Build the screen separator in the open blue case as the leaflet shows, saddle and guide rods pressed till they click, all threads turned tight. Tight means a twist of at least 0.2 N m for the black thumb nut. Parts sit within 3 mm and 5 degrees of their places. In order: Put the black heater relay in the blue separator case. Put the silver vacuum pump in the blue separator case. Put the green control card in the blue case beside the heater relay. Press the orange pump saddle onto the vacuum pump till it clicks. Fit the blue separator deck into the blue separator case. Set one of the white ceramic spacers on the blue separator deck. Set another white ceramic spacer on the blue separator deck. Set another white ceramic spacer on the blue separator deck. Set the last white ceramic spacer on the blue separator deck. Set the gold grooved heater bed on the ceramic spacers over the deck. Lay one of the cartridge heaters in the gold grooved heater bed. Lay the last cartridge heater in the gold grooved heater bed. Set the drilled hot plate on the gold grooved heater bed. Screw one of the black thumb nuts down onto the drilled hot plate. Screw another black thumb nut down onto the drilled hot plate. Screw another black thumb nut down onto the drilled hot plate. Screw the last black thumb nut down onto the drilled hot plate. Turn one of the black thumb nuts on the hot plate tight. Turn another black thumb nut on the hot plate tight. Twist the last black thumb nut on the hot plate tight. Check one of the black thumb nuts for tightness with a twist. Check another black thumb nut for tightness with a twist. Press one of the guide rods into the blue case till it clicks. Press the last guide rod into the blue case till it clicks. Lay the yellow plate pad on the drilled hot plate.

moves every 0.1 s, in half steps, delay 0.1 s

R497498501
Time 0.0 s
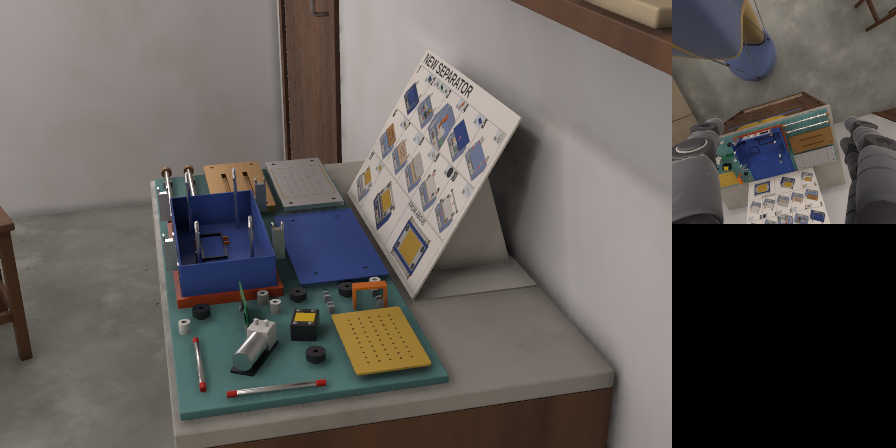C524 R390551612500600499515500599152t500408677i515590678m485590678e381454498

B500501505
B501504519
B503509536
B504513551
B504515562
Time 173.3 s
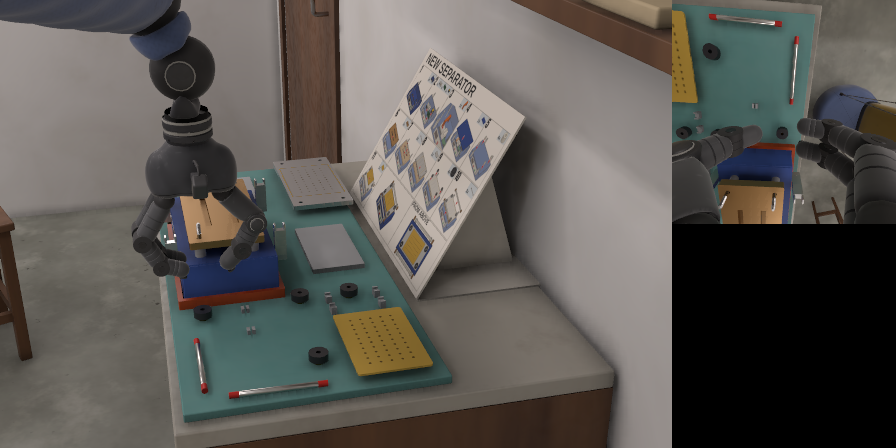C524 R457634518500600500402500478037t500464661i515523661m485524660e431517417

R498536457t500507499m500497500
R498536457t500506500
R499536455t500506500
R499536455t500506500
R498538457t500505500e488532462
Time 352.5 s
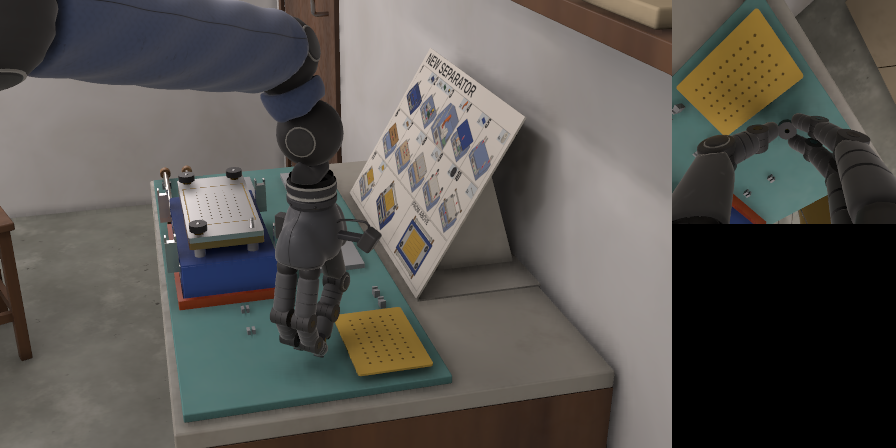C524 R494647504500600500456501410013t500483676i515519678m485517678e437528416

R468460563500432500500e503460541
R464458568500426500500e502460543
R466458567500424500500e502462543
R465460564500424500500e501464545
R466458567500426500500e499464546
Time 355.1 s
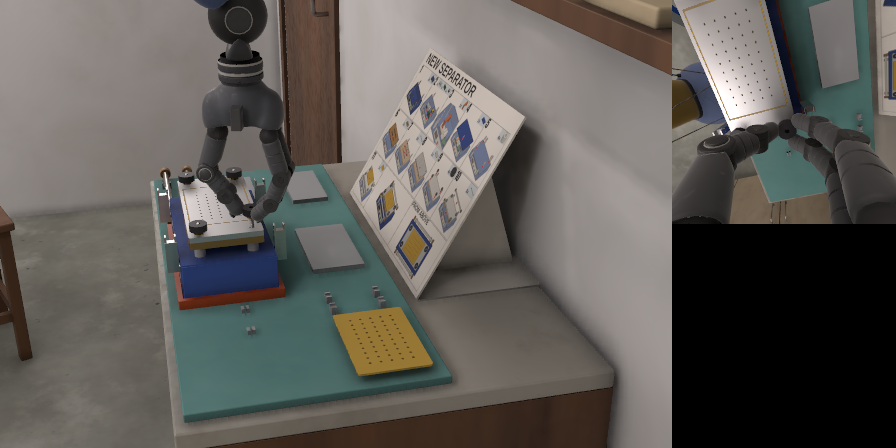C524 R470624552500600500599500490013t500483676i515519678m485517678e435499454

R497508501
R497508501
R497508501
R497508501
hold
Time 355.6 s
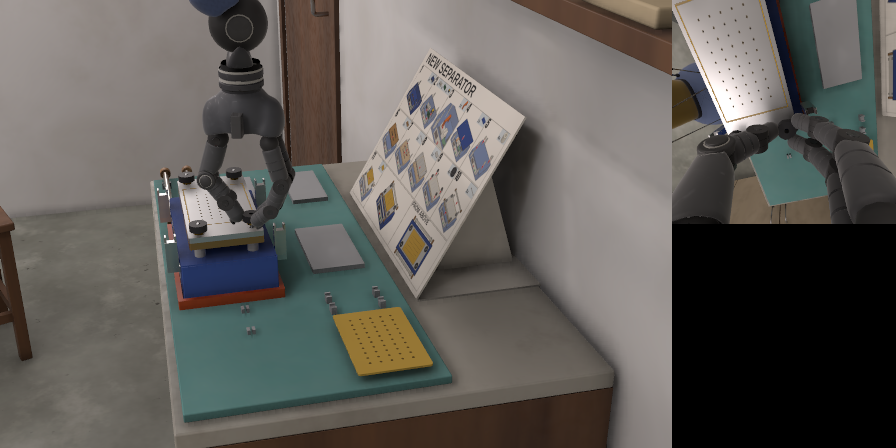C524 R470627551500600500599500490013t500482676i515519678m485516677e436500454

Rt500509497m500493498
hold
hold
R497498503500540500500
R498498506500582500500e515520494
R499500504498600499500
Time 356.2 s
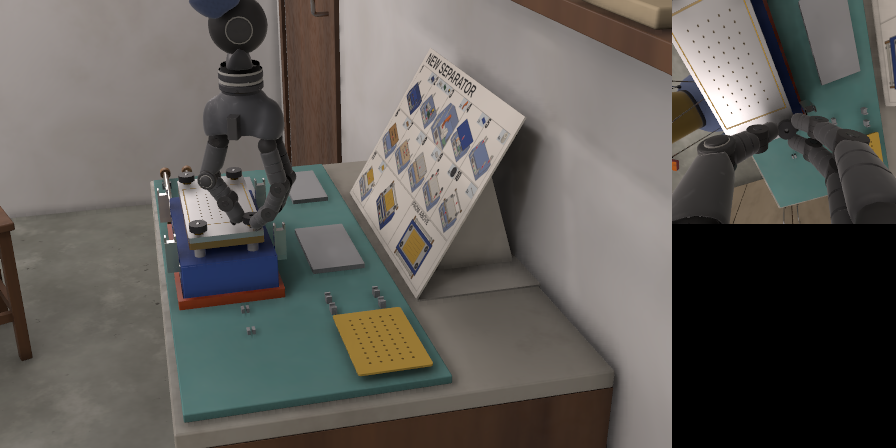C524 R470627552500600500596500471013t500482676i515519678m485516678e437501454

R499500504498602499500
R499500504500602500500e518526491
R501498503500602500500
R501498503498602499500
R501500503498602499500e515524493
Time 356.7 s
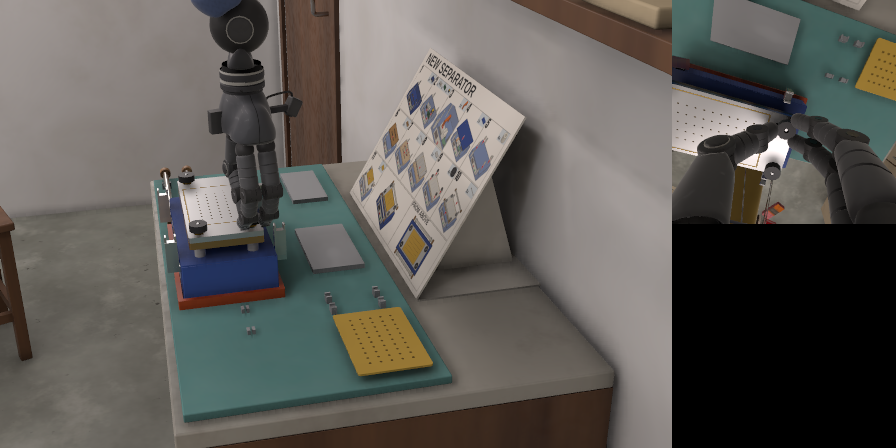C524 R471627552500600500535500406013t500482677i515518678m485516678e441506452

R499500502500602500500
R500500500500602500500
R501500498498602499500e513522494
R501500498498602499500
R500500500498602499500
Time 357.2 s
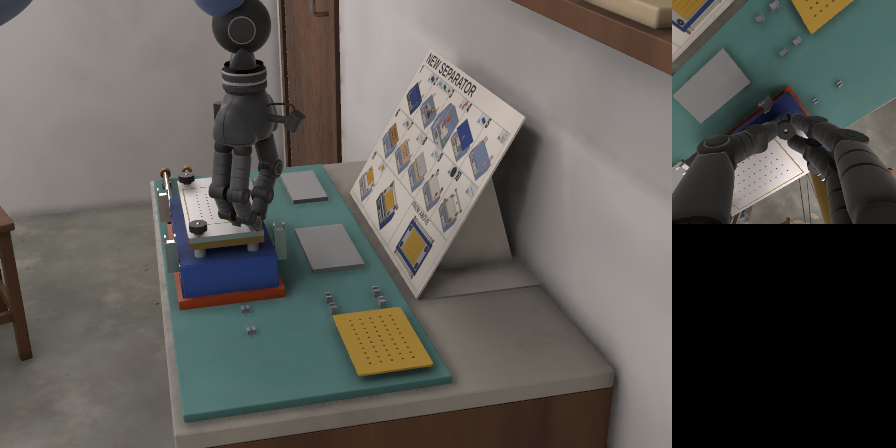C524 R471627552500600500446500416013t500481677i515517678m485516678e444512450

R499500497498602499500e513520494
R499500497498602499500
R499500497498602499500
R498500495500600500500e510522491
R497500497500600500500
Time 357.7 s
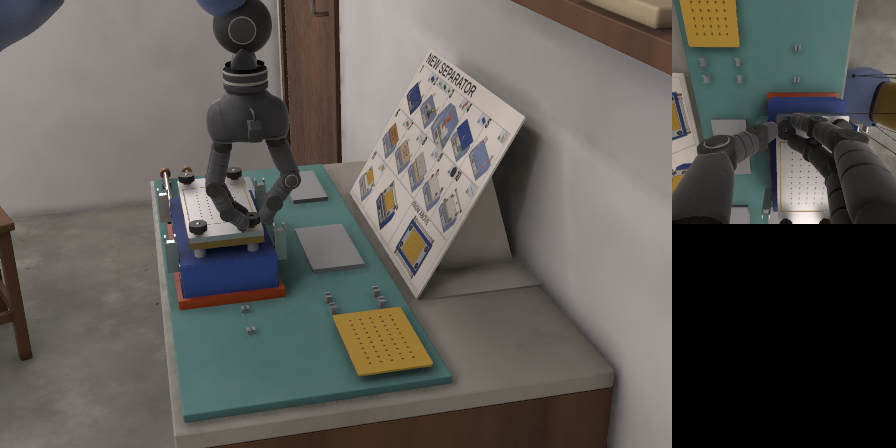C524 R472627552500600500400500493013t500481677i515517678m485516678e447518449

R495500496498598499500i500495498
R495500496498598499500e508518494
R495500496498598499500
R494500498498596499500e501502498
R494500498499594502500e491484501
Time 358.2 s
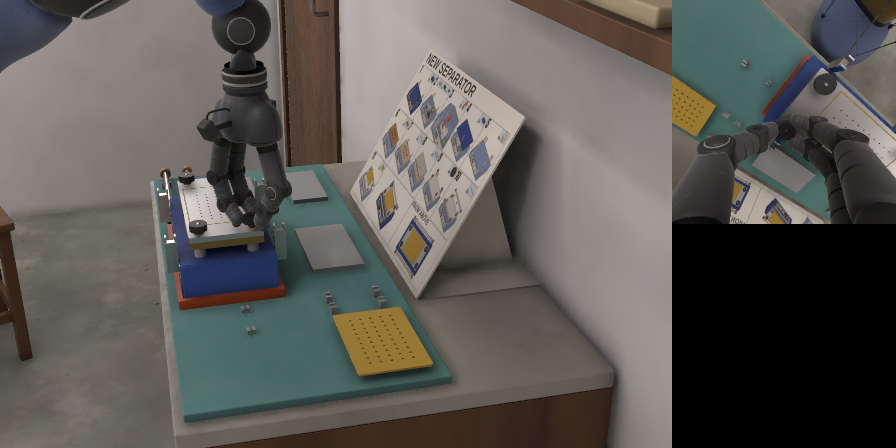C524 R472627551501600500432501574012t500482677i515518678m485516678e449522447

R492500497499592502500
R492500499498592499500e503508497
R492500499498594499500e508514496
R491500501500596500500e510518497
R493500502500594500500e503504499
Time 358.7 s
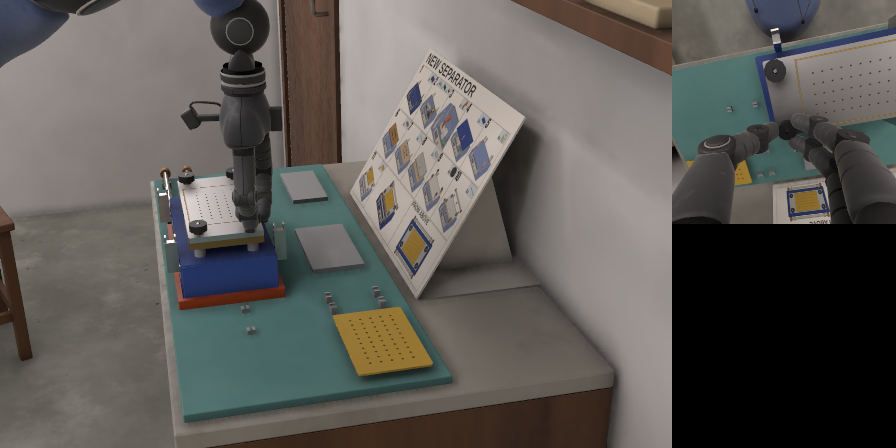C524 R471627551500600500511500599012t500483676i515518678m485517678e448521447

R493500502499592502500e492486504
R492500504497592501500t500505498i500496499m500495498
R494500504498594499500t500501500i500499500m500499500e504508499
R494500504500592500500t500499500i500501500m500501500
R495500502500564500500t500497500i500503500m500503500
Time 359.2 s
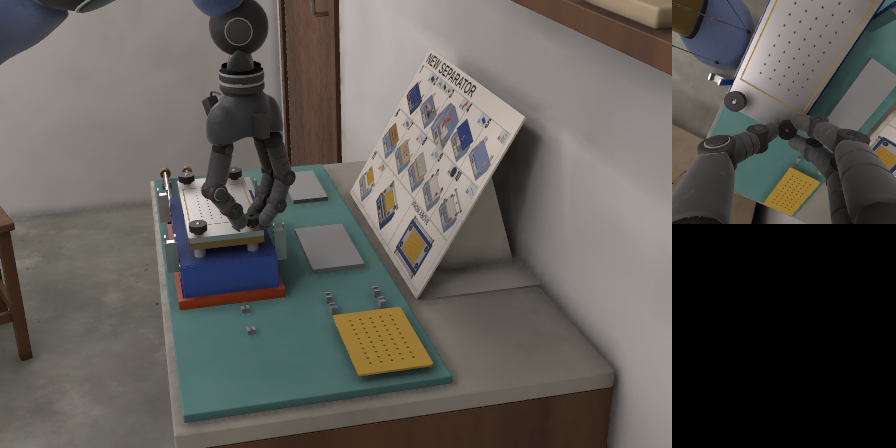C524 R471627551500600499582500557014t500482677i515519678m485517678e448520447

R497500501500528500500t500496500i500504500m500504500
Rt500496500i500504500m500503500
Ri500503500m500503500
R495498502500496500500t500498500
R497496503500468500500i500499500e497492503
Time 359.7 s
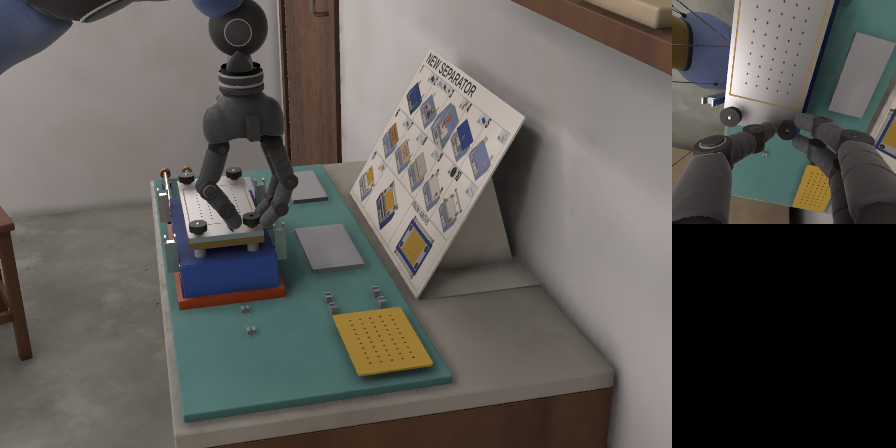C524 R470628551500600500592500539023t500477677i515524678m485522678e449522446

R499496502500430500500t500499500i500499500
R499494502500408500500t500499500e492484504
R499496502500402500500
R499496502500402500500e492486504
R500498500500402500500
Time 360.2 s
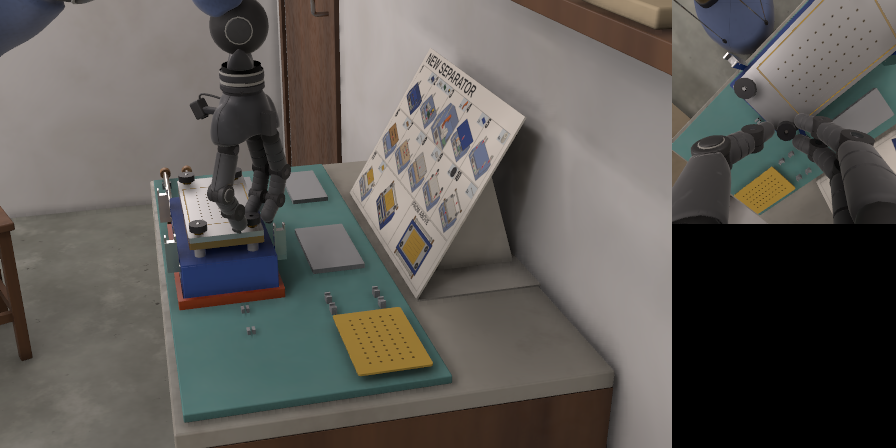C524 R471627551500600499546501589024t500476677i515523678m485523678e447518448

R499498502501402498500e491484501
R499498502500402500500
R497498501500402500500e490484503
R499496502502402501500
R499496502500402500500e490486503
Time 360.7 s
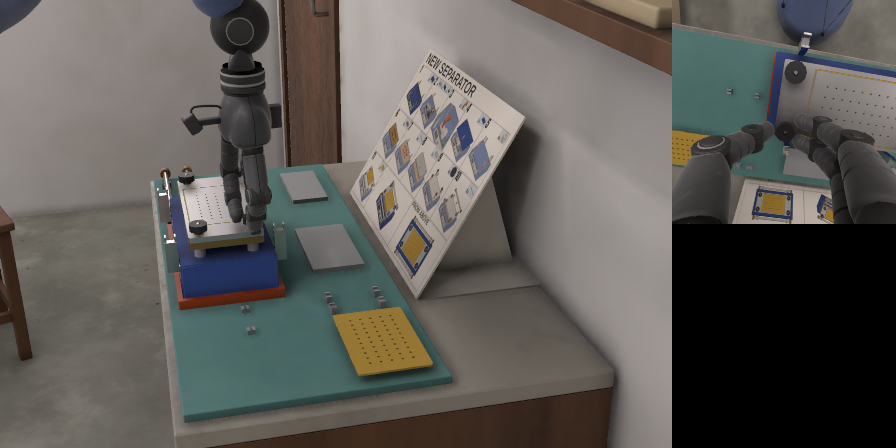C524 R471628551500600499460501592024t500476677i515523678m485523678e445514449

R499498502500402500500
R499498504500402500500e491484507
R499496504500400500500
R499496504502400501500e489480507
R497498503502398501500
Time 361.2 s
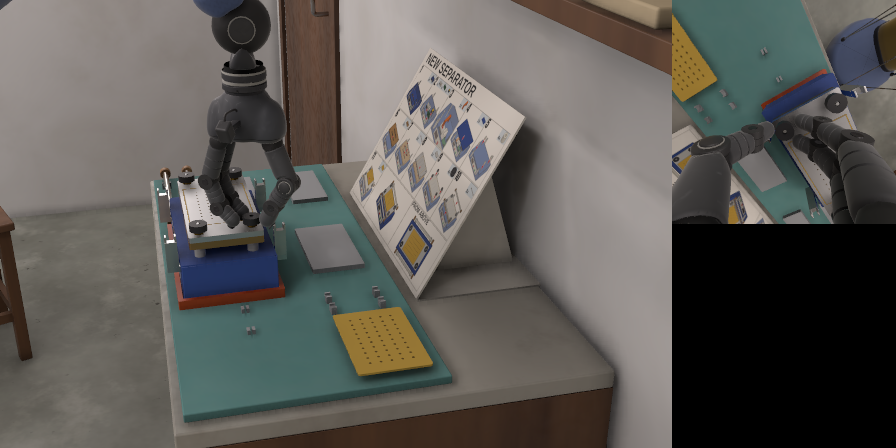C524 R471627552500600499403500525024t500476677i515523678m485523678e442509451

R497496503501398498500
R497498503501398498500e489482509
R497498503500398500500
R497496503500398500500e488480511
R497498503502398501500
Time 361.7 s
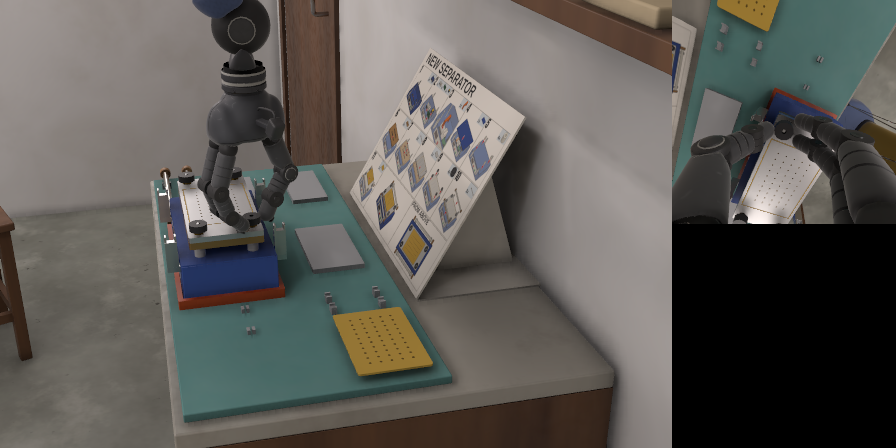C524 R471627552500600499422499438025t500476677i515523678m485523678e439503454

R497498503502398501500e487482508
R497498501500398500500
R495496502501400498500
R495496502500398500500e486480510
R497496501500398500500
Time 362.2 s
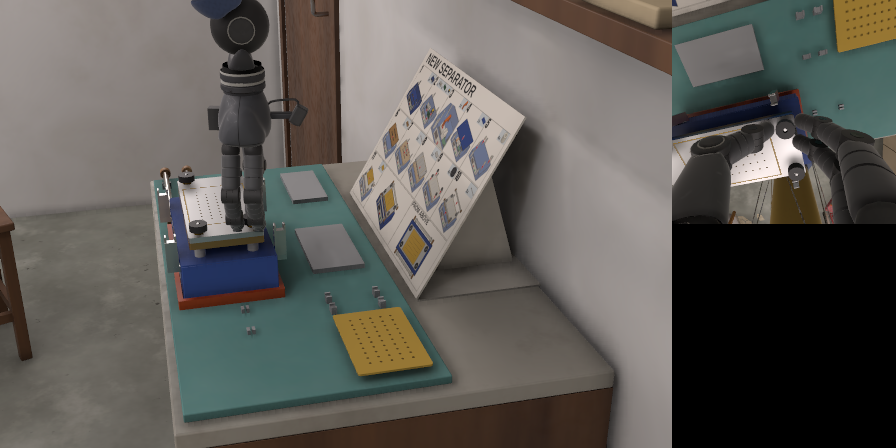C524 R471628552500600500502500400025t500476677i515523678m485523678e435498457

R497496501500398500500e485478514
R496498501502398501500
R496498501502398501500e483478513
R496498501500398500500t500505500i500495500m500495500
R496496501500398500500
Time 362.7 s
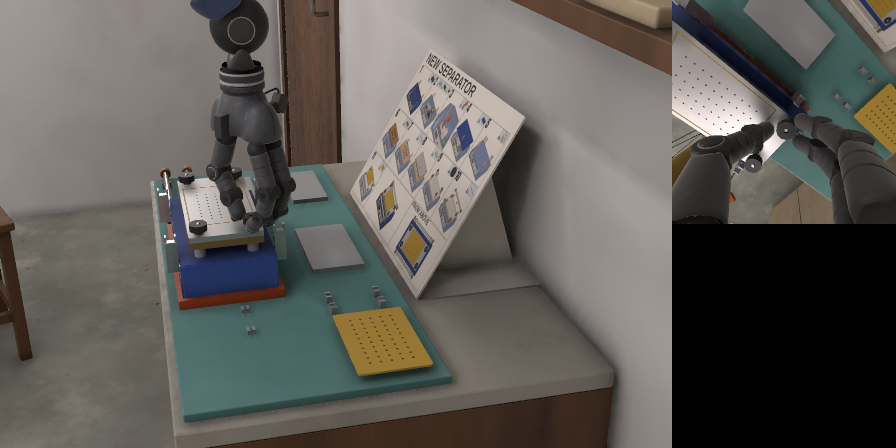C524 R470628552500600499582500442025t500476677i515523678m485523678e430492460

R496496501500408500500t500505500i500495500m500495500
R496498501500444500500t500505500i500499500m500495500e491490507
R496498501500480500500t500505500m500499500
Rt500501499i500498499m500499499
Rt500504498i500494498m500496498
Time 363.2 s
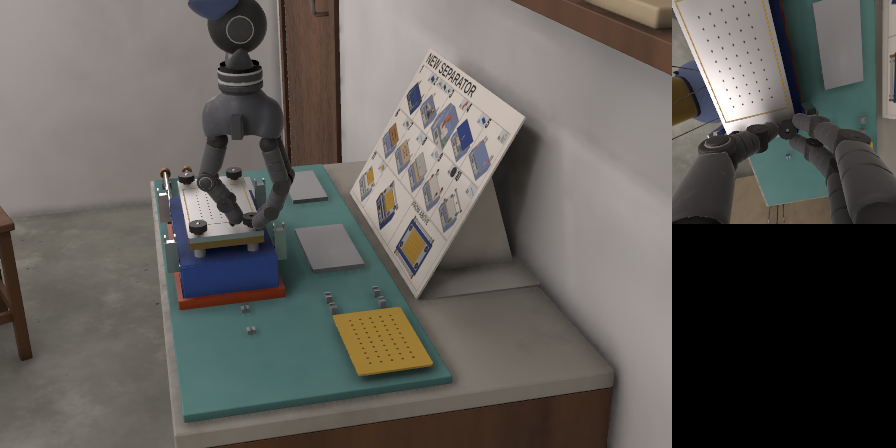C524 R470627552500600499600500492015t500482677i515521679m485518679e426487464

R497498501500510500500t500506497i500491497m500493497
R499498504500546500500t500508497i500491497m500492498
R499498504501580498500e517520487
R499498504501598498500m500493498
R499498504500602500500t500508497
